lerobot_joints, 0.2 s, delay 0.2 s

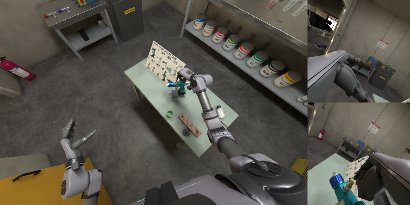R joints 12 22 94 43 -52 -19, 598 -342 278, 31 16 -94, 90 27 34, 0, tips 21 44 81, 20 47 125, 5 44 75, -11 40 66, -27 38 60. L joints -40 23 139 -36 -25 121, 383 286 451, 78 -52 -36, -61 -76 -22, 96, tips 15 12 123, 26 -105 124, 5 -106 125, -16 -106 122, -40 -102 103. Torso joints 711. Base. Head -18 69. Camera 213 -17 958, 34 -11 -93, -31 -95 0
{"right_j1.pos": 12.0, "right_j2.pos": 22.3, "right_j3.pos": 94.1, "right_j4.pos": 42.6, "right_j5.pos": -51.8, "right_j6.pos": -19.2, "right_grip.pos": 0, "right_thumb_x.pos": 20.9, "right_thumb_y.pos": 44.2, "right_thumb_z.pos": 80.6, "right_index_x.pos": 20.4, "right_index_y.pos": 47.3, "right_index_z.pos": 124.6, "right_middle_x.pos": 5.0, "right_middle_y.pos": 43.5, "right_middle_z.pos": 74.5, "right_ring_x.pos": -11.3, "right_ring_y.pos": 39.7, "right_ring_z.pos": 66.3, "right_little_x.pos": -27.0, "right_little_y.pos": 37.5, "right_little_z.pos": 60.0, "left_j1.pos": -39.8, "left_j2.pos": 23.3, "left_j3.pos": 138.6, "left_j4.pos": -35.7, "left_j5.pos": -25.0, "left_j6.pos": 120.9, "left_grip.pos": 100, "left_thumb_x.pos": 15.0, "left_thumb_y.pos": 12.0, "left_thumb_z.pos": 123.1, "left_index_x.pos": 25.9, "left_index_y.pos": -105.4, "left_index_z.pos": 124.4, "left_middle_x.pos": 5.0, "left_middle_y.pos": -106.2, "left_middle_z.pos": 125.3, "left_ring_x.pos": -16.1, "left_ring_y.pos": -106.3, "left_ring_z.pos": 121.7, "left_little_x.pos": -39.7, "left_little_y.pos": -102.0, "left_little_z.pos": 103.2, "t1.pos": 710.8, "forward.pos": 0.0, "left.pos": 0.0, "turn_left.pos": 0.0, "pan.pos": -17.9, "tilt.pos": 68.8}

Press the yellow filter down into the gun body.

{"right_j1.pos": 11.2, "right_j2.pos": 21.4, "right_j3.pos": 91.7, "right_j4.pos": 42.8, "right_j5.pos": -49.6, "right_j6.pos": -21.1, "right_grip.pos": 0, "right_thumb_x.pos": 21.2, "right_thumb_y.pos": 44.4, "right_thumb_z.pos": 81.0, "right_index_x.pos": 20.8, "right_index_y.pos": 47.5, "right_index_z.pos": 124.8, "right_middle_x.pos": 5.0, "right_middle_y.pos": 43.6, "right_middle_z.pos": 75.2, "right_ring_x.pos": -11.2, "right_ring_y.pos": 39.4, "right_ring_z.pos": 66.6, "right_little_x.pos": -26.9, "right_little_y.pos": 37.3, "right_little_z.pos": 60.8, "left_j1.pos": -40.0, "left_j2.pos": 23.8, "left_j3.pos": 138.5, "left_j4.pos": -36.5, "left_j5.pos": -25.0, "left_j6.pos": 122.2, "left_grip.pos": 100, "left_thumb_x.pos": 15.0, "left_thumb_y.pos": 11.9, "left_thumb_z.pos": 123.1, "left_index_x.pos": 25.9, "left_index_y.pos": -105.4, "left_index_z.pos": 124.4, "left_middle_x.pos": 5.0, "left_middle_y.pos": -106.2, "left_middle_z.pos": 125.3, "left_ring_x.pos": -16.1, "left_ring_y.pos": -106.3, "left_ring_z.pos": 121.7, "left_little_x.pos": -39.7, "left_little_y.pos": -102.0, "left_little_z.pos": 103.2, "t1.pos": 710.7, "forward.pos": 0.2, "left.pos": 0.1, "turn_left.pos": 0.0, "pan.pos": -17.8, "tilt.pos": 68.8}
